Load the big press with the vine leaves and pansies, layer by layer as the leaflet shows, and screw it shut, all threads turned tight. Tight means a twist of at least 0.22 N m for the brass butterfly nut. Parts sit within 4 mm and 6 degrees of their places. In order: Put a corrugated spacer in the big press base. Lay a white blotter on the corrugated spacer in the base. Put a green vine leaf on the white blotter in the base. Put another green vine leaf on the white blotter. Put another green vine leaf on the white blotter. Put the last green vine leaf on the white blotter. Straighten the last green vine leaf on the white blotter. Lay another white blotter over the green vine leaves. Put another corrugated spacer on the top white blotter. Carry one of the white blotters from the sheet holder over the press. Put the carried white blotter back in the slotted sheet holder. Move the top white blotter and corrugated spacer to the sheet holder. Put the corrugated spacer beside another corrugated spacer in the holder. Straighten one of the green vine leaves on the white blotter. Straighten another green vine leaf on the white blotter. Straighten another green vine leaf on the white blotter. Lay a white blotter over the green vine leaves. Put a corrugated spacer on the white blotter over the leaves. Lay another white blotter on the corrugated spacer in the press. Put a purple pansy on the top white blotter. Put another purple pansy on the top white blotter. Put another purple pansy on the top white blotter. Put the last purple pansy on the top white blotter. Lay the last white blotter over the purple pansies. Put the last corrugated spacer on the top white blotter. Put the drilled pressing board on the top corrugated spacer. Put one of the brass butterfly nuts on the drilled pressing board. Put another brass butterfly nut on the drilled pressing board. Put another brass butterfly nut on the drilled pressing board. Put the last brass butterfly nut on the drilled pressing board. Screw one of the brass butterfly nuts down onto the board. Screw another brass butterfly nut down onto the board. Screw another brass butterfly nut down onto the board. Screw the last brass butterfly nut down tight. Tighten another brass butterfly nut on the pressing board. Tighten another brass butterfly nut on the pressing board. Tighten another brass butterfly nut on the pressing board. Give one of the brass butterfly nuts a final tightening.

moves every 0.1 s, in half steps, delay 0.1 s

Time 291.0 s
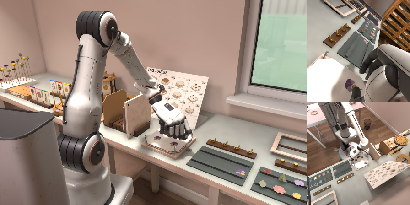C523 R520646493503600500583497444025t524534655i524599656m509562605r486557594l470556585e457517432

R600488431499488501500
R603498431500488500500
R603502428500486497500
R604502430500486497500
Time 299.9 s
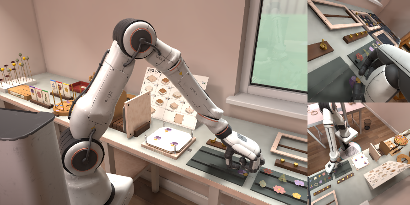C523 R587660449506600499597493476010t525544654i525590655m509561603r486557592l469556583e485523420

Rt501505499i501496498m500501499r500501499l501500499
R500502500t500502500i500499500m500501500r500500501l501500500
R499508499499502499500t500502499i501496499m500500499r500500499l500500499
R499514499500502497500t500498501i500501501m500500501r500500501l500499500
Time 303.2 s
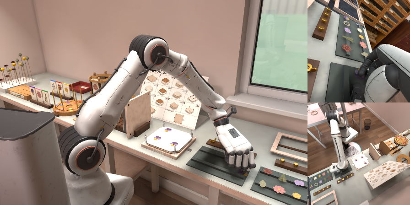C523 R584662455504600494551493415008t525546655i525588657m509562605r486557594l470556585e494536437

R505494485500464500500
R506498480499456499500
R506498480500454497500
R506498480501454499500
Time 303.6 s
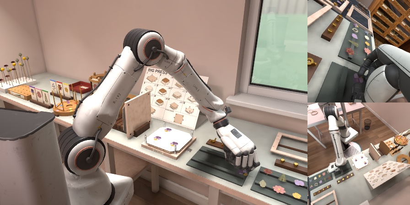C523 R585661453506600495571492430008t525546655i525588657m509562605r486557594l470556585e490530431

R505498482501456499500
R502498484500464500500
R500498489500474500500
R500498494500486497500
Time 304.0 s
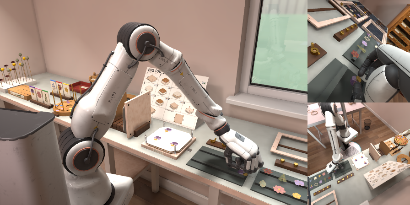C523 R586661449507600497589493456008t525546655i525588657m509562605r486557594l470556585e487525425

hold
hold
hold
R499502501
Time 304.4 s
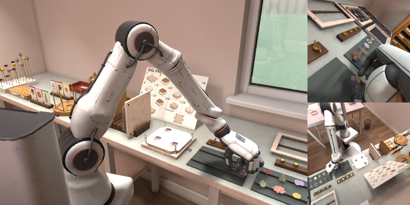C523 R587661448508600497592492461008t525546655i525588657m509562605r486557594l470556585e486525423

R500508503503500500500
R499510501
R499508499
hold
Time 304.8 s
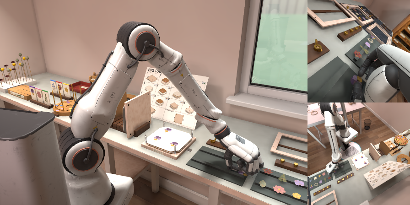C523 R587663449507600498592492461008t525546655i525588657m509562605r486557594l470556585e487525424

hold
hold
hold
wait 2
R500500500500504503500
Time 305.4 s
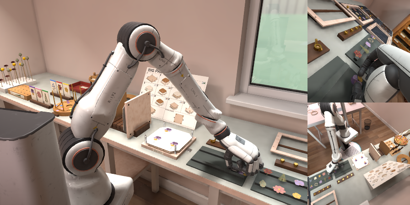C523 R587663449508600498592492461008t525546655i525588657m509562605r486557594l470556585e487525424

R499500501501506504500t499500500
R498500504501510504500
R496498504501516501500
R494498508500520500500
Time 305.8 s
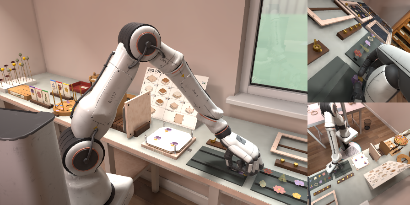C523 R587663449505600499590495457007t524546654i525588657m509562605r486557594l470556585e488526424

R493500510500524500500
R494500508500526500500
R494498508500528500500
R493498510500530500500
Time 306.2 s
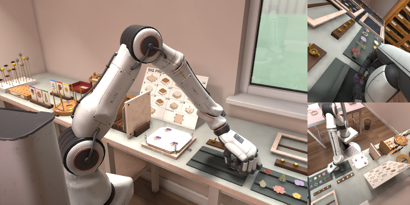C523 R586663451505600499581495442007t524546654i525588657m509562605r486557594l470556585e489528428

R494498511499530501500t501500500
R494498511500528503500
R494500508501524501500
R496500507500520500500
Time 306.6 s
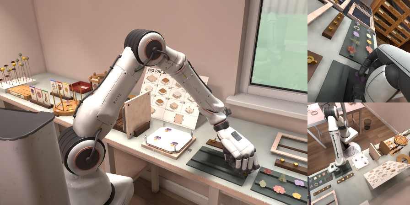C523 R584663453504600498566496425007t524546654i525588657m509562605r486557594l470556585e491532432

R496498507500518500500
R496498504500512500500
R497500500499506501500
R500498500500504500500
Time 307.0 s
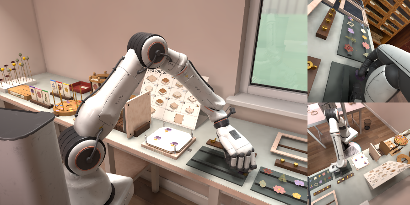C523 R584663455504600497556496417007t525546654i525588657m509562605r486557594l470556585e493534435

hold
hold
hold
R497486497501496501500
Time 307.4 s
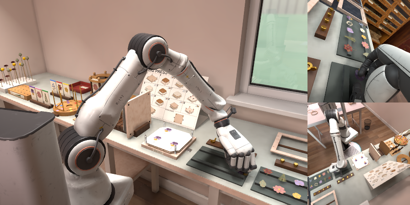C523 R584663455504600497554496416007t525546654i525588657m509562605r486557594l470556585e493535435

R496476496501490504500
R496480493504478510500
R496492490508468514500
R496496490511460517500
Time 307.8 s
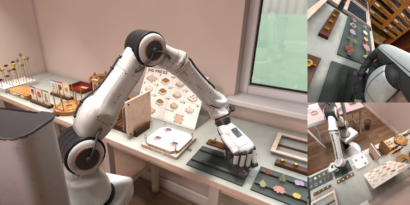C523 R583660454498600499564500423007t525546654i525588657m509562605r486557594l470556585e491532432

R496494490512456519500
R495494489511454520500
R495494489511454520500
R496496490511456517500
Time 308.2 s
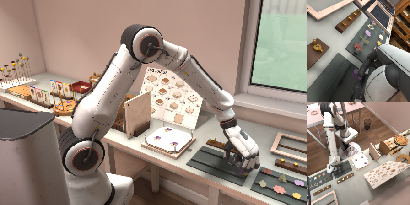C523 R582660452483598503584516449007t525546654i525588657m509562605r486557594l470556585e489527425

R497496491511460514500
R496496493509464516500
R497494494509464516500
R497496494511466514500
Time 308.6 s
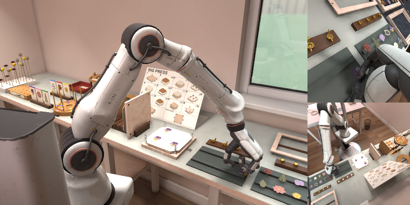C523 R580659450470595502593530477007t525546654i525588657m509562605r486557594l470556585e490526420

R496498493509468513500
R496498496509470513500
R497498497507476510500
R497498497504486507500
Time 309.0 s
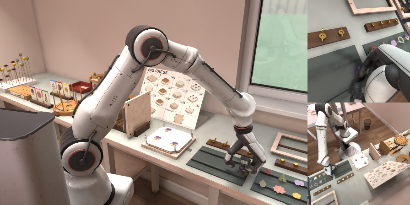C523 R580659449460592499592540501007t525546654i525588657m509562605r486557594l470556585e493527417

hold
R497498500
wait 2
R497498500
hold
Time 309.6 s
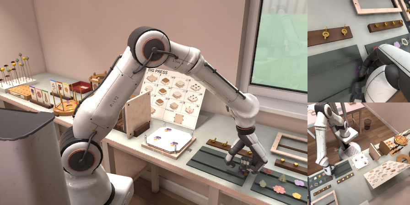C523 R579659449458591498591542505007t525546654i525588657m509562605r486557594l470556585e494528416

R496498498
hold
R497498500
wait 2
R499504499
R500510497
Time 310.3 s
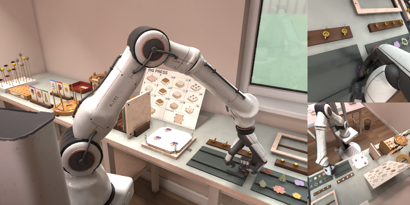C523 R579659449458591498591542505007t525546654i525588657m509562605r486557594l470556585e494528416

R499510499
R499506499
R496506498
Ri499501501
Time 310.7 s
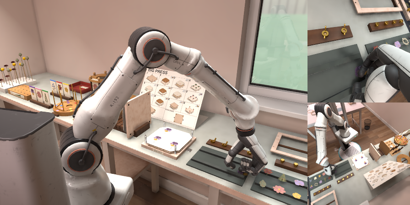C523 R580660448459591498591541505007t525546654i526586656m509562605r486557594l470556585e495528416

Ri499502501
hold
hold
R494502500499506501500i499503501
R496500501500510503500
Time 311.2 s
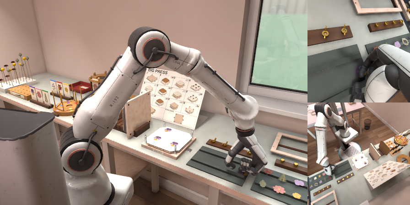C523 R580660449460591498591541505006t525546654i525586656m509562605r486557594l470556585e495528416

R497500506500516503500i499503502
R500500508499522501500
R500500511499528501500
R500502511500530503500
